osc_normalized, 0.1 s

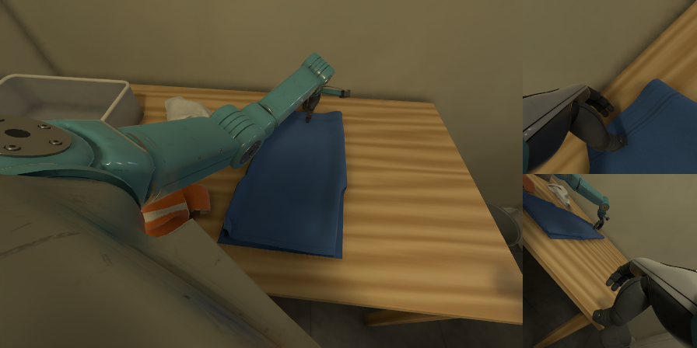R 421 -296 153, 12 13 -98, 67 72 17, 52, tips 15 13 124, 21 80 125, 4 80 125. L 696 355 21, -2 -1 -100, -80 -60 2, 52, tips 15 -14 125, 21 -81 125, 4 -80 125. Base. Head 43 55. Camera 139 49 526, 42 40 -81, 68 -73 0

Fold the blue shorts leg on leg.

[0.000, 0.000, 0.000, 0.000, 0.000, 0.000, -0.08, 0.000, 0.000, 0.000, 0.000, 0.000, 0.000, 0.000, 0.000, 0.000, -0.004, -0.002, -0.012, 0.000, 0.000, 0.000, -0.08, 0.000, 0.000, 0.000, 0.000, 0.000, 0.000, 0.000, 0.000, 0.000, 0.000, 0.000, 0.000, 0.000, 0.000]
